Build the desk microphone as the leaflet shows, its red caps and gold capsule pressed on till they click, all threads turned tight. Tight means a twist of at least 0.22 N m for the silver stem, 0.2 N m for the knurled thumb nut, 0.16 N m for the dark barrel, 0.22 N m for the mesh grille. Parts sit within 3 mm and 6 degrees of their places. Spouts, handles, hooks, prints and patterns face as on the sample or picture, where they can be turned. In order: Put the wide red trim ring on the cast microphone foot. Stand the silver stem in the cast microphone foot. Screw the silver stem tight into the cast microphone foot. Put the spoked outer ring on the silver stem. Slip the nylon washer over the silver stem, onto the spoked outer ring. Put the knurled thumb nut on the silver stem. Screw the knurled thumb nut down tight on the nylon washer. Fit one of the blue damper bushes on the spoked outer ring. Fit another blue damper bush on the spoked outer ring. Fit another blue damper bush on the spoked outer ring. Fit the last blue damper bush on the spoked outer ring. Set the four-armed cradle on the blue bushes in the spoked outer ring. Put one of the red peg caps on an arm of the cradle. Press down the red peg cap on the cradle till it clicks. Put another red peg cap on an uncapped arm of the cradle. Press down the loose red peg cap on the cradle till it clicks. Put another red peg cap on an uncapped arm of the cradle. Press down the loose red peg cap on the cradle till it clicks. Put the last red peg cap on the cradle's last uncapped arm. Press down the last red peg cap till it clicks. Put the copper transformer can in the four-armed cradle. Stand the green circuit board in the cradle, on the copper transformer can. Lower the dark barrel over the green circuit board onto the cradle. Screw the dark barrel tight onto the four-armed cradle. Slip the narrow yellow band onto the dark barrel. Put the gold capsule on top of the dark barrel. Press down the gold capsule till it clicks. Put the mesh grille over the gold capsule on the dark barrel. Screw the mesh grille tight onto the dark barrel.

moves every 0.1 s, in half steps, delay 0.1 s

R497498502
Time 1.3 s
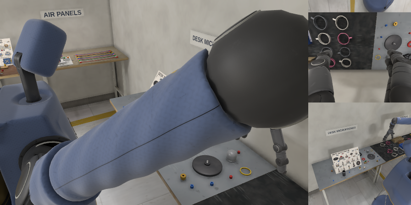C526 R581621407500600501465500594152t500408677i515590678m485590678e525520312

R497494502
R497488502e503496498
R498480501e503486498
R497472502e503478498
R496466501e503472498
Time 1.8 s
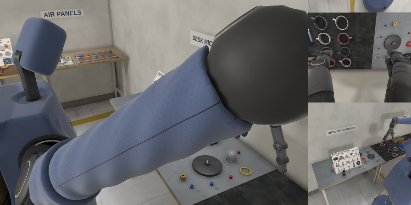C526 R581619407500600501465499594152t500408677i515590678m485590678e525518312

R496458501e503466498
R498452501e502460499
R498446501e500458500
R497444502e500458500
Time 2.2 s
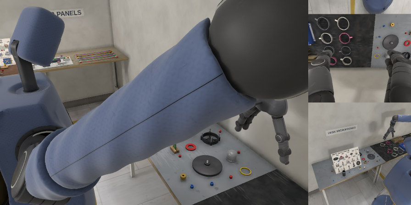C526 R581611407500600501465499594152t500408677i515590678m485590678e525511312

R497450502e503460501
R497456502e504462499
R498458501e504462499
R497456502e503462498
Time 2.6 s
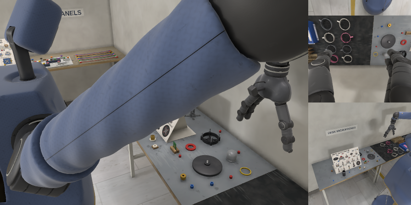C526 R581601407500600501465499594152t500408677i515590678m485590678e525501312

R496452501e503462498
R496454501e503462498
R497454502e504462499
R497456502e504462499
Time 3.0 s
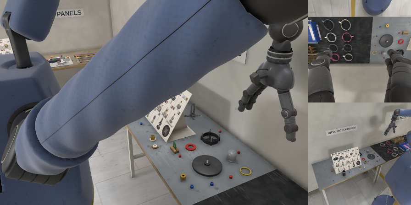C526 R581592407500600501465499594152t500408677i515590678m485590678e525492312

R497454502e503460501
R497456499e503462498
R497456502e503462498
R497454502e504462499
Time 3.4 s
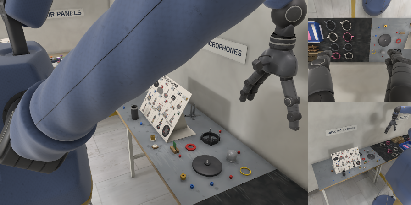C526 R581583407500600501465500594152t500408677i515590678m485590678e525483312

R497454502e504462499
R497456502e503462498
R496454501e503462498
R496454501e503462498
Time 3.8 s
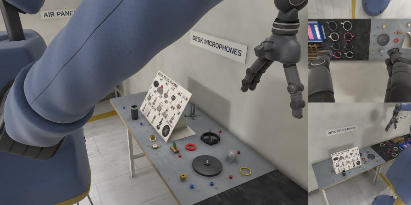C526 R581574407500600501465499594152t500408677i515590678m485590678e525474312

R497454502e504460499
R497454502e504460499
R497454502e504460499
R497452502e502460499
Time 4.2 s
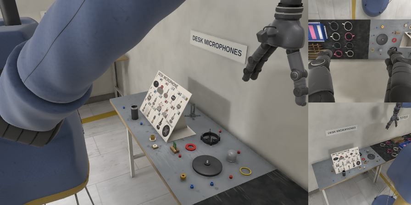C526 R581565407500600501465499594152t500408677i515590678m485590678e525465312

R496454501e502462499
R496456501e503464498
R497458502e504464499
R497458502e504464499
